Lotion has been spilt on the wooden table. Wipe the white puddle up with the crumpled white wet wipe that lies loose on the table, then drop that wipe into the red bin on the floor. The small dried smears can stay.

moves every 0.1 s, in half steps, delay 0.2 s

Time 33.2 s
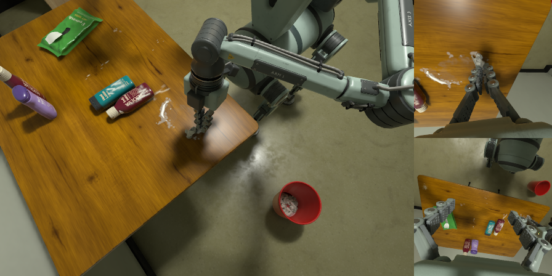C569 R459560406500600500565500424116e443530484 L491627308489598483583500444003e579582297

L499472498
L500458500
L502444499
L502436499
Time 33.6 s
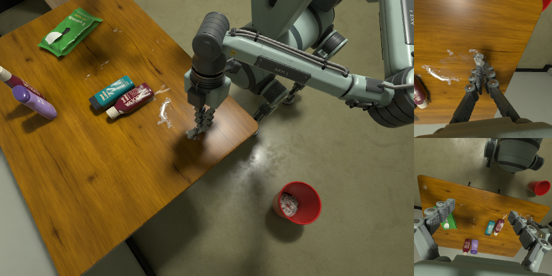C569 R459560406500600500565500424116e443530484 L491620308489598483583500444003e578580297

L503432498e496464498
L506436494e501454497
Re500500500 L515440486e515452498
L524448479e524466497
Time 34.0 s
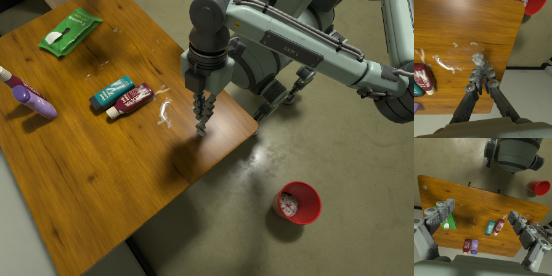C569 R459560406500600500565500424116e443530484 L492605306489598483583500444003e578572297

L529468474e527482498
L523488477
L514498485
hold
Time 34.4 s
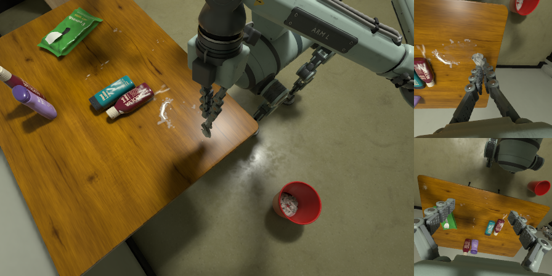C569 R459561406500600500565500424116e443530484 L497600302489598483583500444003e583567296

hold
hold
hold
hold
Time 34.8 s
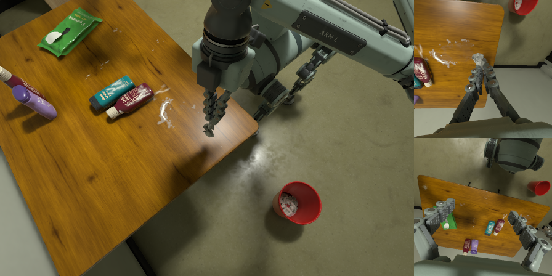C569 R459560406500600500565500424116e443530484 L498599301489598483583500444003e584567296

hold
hold
hold
hold
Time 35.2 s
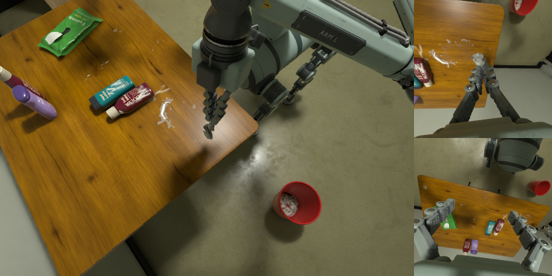C569 R459560406500600500565500424116e443530484 L498600301489598483583500444003e584567296

hold
hold
hold
hold
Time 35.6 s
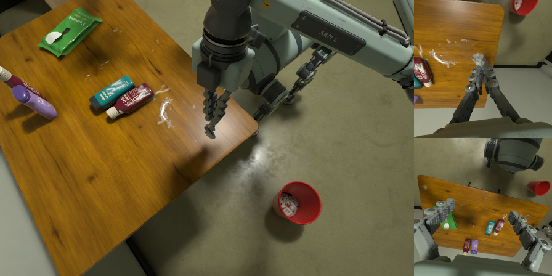C569 R459560406500600500565500424116e443530484 L498600301489598483583500444003e584567296

hold
hold
hold
hold
